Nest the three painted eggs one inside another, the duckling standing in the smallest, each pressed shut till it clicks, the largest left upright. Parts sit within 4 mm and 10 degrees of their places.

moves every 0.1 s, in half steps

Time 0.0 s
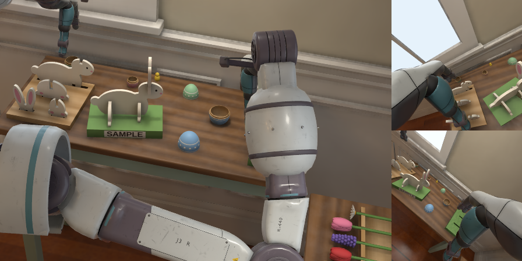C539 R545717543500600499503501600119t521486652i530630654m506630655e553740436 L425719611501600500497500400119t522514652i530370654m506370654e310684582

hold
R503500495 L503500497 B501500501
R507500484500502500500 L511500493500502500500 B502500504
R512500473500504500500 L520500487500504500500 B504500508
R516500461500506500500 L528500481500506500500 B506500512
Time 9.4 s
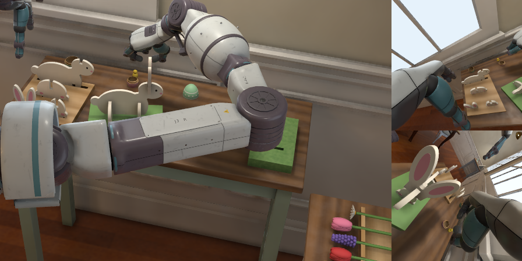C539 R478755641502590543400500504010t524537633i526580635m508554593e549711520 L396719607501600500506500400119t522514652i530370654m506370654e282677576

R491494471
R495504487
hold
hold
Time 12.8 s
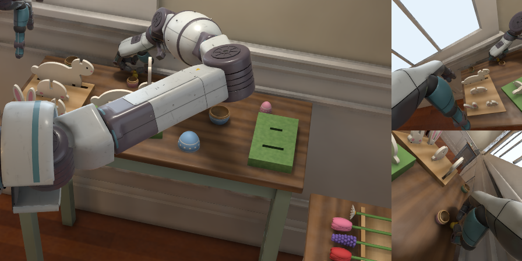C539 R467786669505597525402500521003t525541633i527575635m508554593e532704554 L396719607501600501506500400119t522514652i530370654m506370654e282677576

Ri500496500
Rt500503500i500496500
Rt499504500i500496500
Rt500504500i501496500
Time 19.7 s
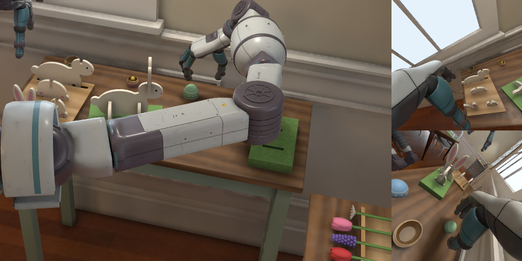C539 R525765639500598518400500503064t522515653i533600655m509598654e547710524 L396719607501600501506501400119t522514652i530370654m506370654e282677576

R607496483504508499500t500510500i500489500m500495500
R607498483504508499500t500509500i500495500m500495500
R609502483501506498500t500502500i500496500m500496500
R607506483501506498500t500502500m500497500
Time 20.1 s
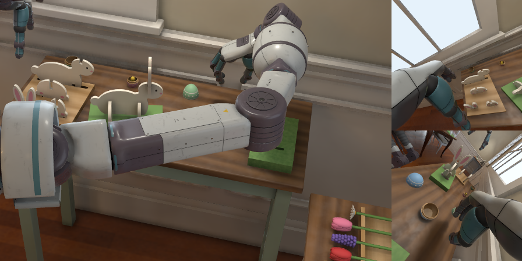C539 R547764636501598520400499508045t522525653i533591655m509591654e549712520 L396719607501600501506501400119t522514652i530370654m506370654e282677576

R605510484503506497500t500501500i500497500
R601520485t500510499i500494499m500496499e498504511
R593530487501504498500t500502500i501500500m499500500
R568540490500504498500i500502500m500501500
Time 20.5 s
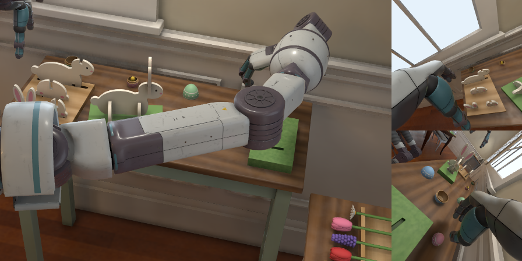C539 R568768632501598522401499511036t522530653i534586654m509587654e548712523 L396719607501600501506501400119t522514652i530370654m506370654e282678576

R540542495
R516528498i500501500
R504510501501502498500t500499500
hold
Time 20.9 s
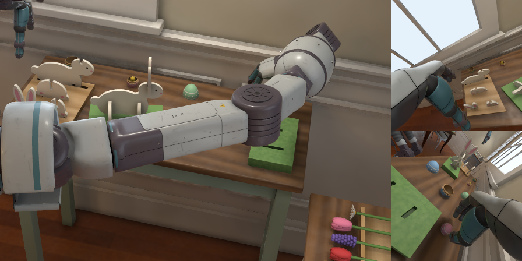C539 R574773632502598522401499512041t521527653i534589655m509589654e547712525 L396719607501600501506500400119t522514652i530370654m506370654e283678576

hold
R500518500
R498536500
R498548500
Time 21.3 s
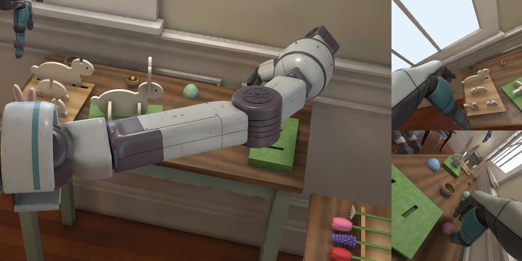C539 R574776631503597522401500513042t521527653i534589655m509589654e547713524 L396719607501600501506501400119t522514652i530370654m506370654e283678576

R500546500
R500538500
R500526500
R500514500
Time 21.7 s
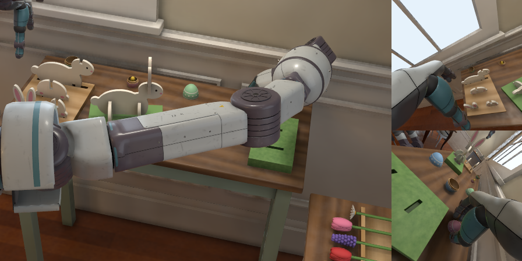C539 R573785632503597522401500512042t521527653i534589655m509589654e547714526 L396719607501600501506501400119t522514652i530370654m506370654e283678576

hold
hold
R500502500t500502500i500499500m500499500
Rt500505500i500495500m500496500
hold
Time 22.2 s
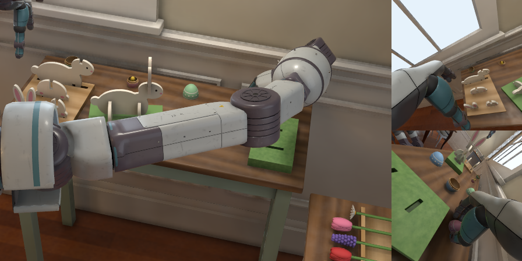C539 R573785632503597522401500512039t522529653i534588655m509588654e547714526 L396719607501600501506500400119t522514652i530370654m506370654e283678576

Rt500504500i500495500m500496500
Rt500504500i500495500m500496500
R502504501t500504500i500495500m500496500
Rt500504500i500495500m500496500
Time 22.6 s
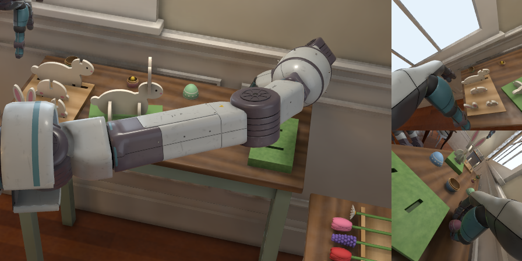C539 R573785632502597522401500513029t522534653i534583655m509583654e547714526 L396719607501600501506500400119t522514652i530370654m506370654e283678576

Rt500499500i500499500m500501500
R502504500t500503499i499498499m500499499
Rt500507498i499496499m500498499
R500502500t501509498i499495499m500496499
R500488500
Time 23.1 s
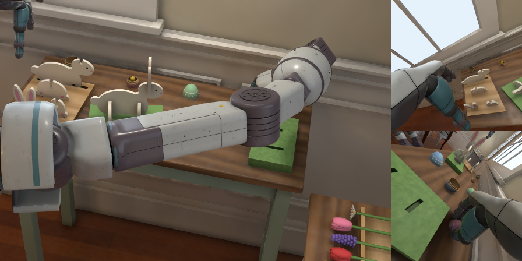C539 R573785632502597522401500513027t521535653i533582655m509582654e547714526 L396719607501600501506500400119t522514652i530370654m506370654e283678576

R498474500t501508498i500495499m500496499
R481454506500498500500t500505499i500497499m500497499
R460442511
R432442518500496498500
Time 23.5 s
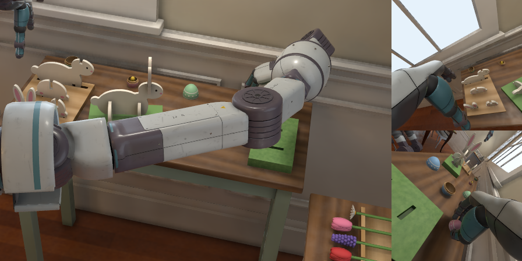C539 R570777633502597522401500512026t521535653i534581655m509582654e548713524 L397719607501600500506500400119t522514652i530370654m506370654e283678576

R412450520500496500500
R401460525500494500500
R399470525t501507498i499497499
R395476526500494502500i499496499
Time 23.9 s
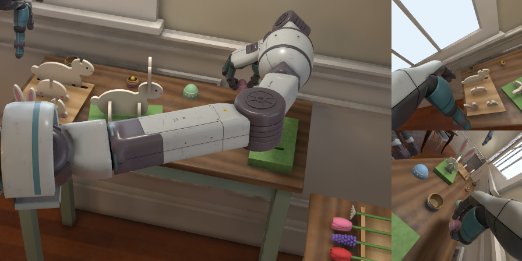C539 R550769638503597522400501509026t521535653i534581654m509582654e548712521 L396719607501600500506500400119t522514652i530370654m506370654e283678576

R395480526500494502500t501508498m500496499
R395484526500494502500
R393486527500494502500e493494522 Le500498500
R394488529500494502500
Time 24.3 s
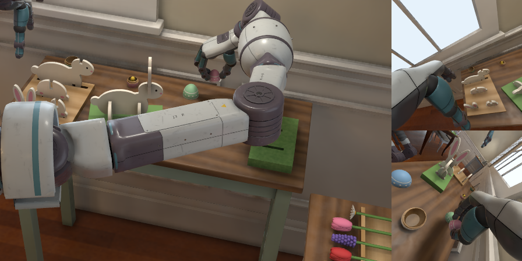C539 R528765643502597523400501505026t522535653i534581654m509582654e547710524 L396719607500600500506500400119t522514652i530370654m506370654e283678576

R393494527499494502500
R393494527500494502500
R393494527500494502500
R393496527500494502500
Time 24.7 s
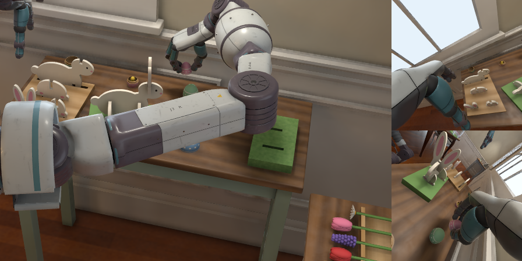C539 R509764648501598522400501501026t522535653i534581654m509582654e544707531 L396719607500600500506500400119t522514652i530370654m506370654e283677576

R393498527
R393502527500496502500
R395506526502494501500e476486547
R395510526e473490551
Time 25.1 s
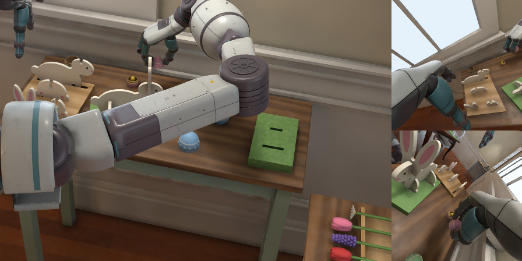C539 R484764654500598522400501497026t522535653i534581654m509582654e539702541 L396719607500600500506500400119t522514652i530370654m506370654e283677576

R402516527500496502500
R424522520
R452526513
R477518505
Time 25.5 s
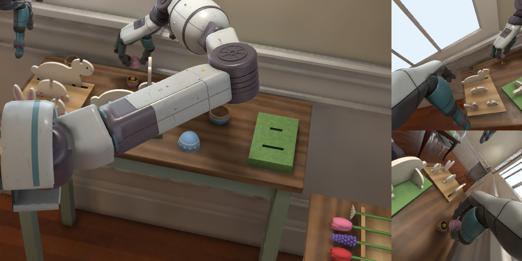C539 R467768659499598522400500495026t522535653i534581654m509582654e534700550 L396719607501600500506500400119t522514652i530370654m506370654e283677576

R494506501502498501500t501507499
Rt500505499i500497499m499497499
R502500500
R500504498
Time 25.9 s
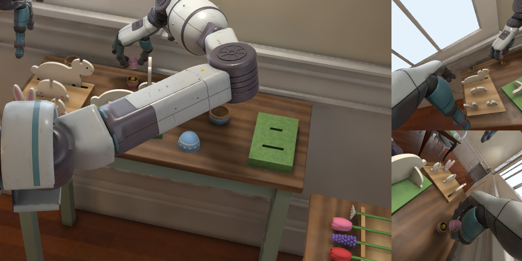C539 R467768659499597523400500494026t521535653i534581654m509582654e534701550 L396719607501600501506501400119t522514652i530370654m506370654e283677576

R500514492
R502526483
R502538483
R502542489
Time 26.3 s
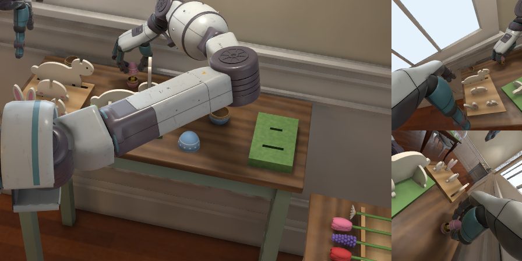C539 R467773656499597522400500495026t521535653i534581654m508582654e535702548 L396719607501600501506500400119t522514652i530370654m506370654e282677576

R499536496
R500526498
R500518498
R500514498
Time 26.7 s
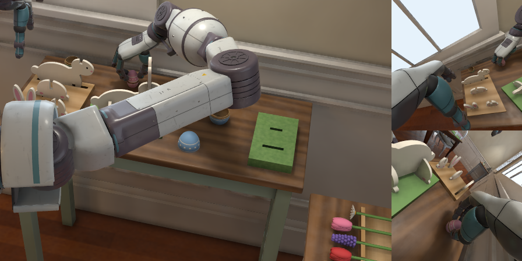C539 R467779656499597523400500494026t521535653i534581654m508582654e536704548 L396719607501600500506500400119t522514652i530370654m506370654e282677576

R500508500
hold
Rt501507499
Rt501508499
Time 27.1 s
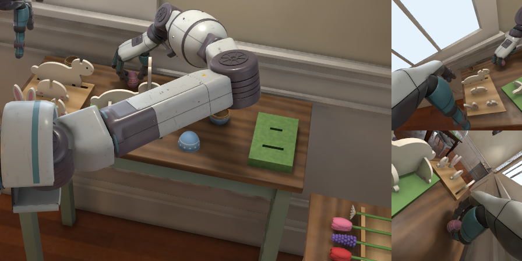C539 R467780656499597523400500494026t521535653i534580654m508581654e536704548 L396719607501600501506501400119t522514652i530370654m506370654e282677576

Ri499497500m500496499
Rt501513497i499494499m500494498
R500504500t503525492i498488497m500488495
R500508500t504537485i498482494m500483492
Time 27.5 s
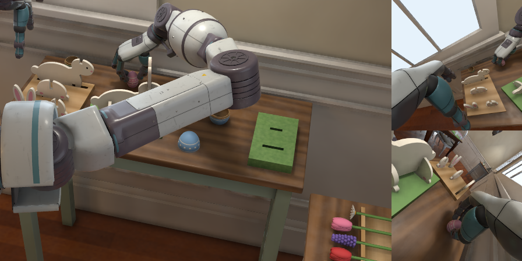C539 R467780656499597523400500494024t521536653i534580654m508581654e536704548 L396719607501600501506501400119t522514652i530370654m506370654e282677576

R500512500m500483492
R502516500t504537485i497482494m499481492
R502522501t505536486
R502526501
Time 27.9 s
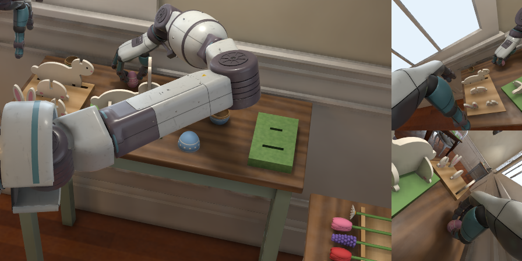C539 R467781656498597523400500495022t520537653i534579654m508582654e536704548 L396718606501600501506501400119t522514652i530370654m506370654e282677576

R500528502
R500530502
hold
hold
R502530501
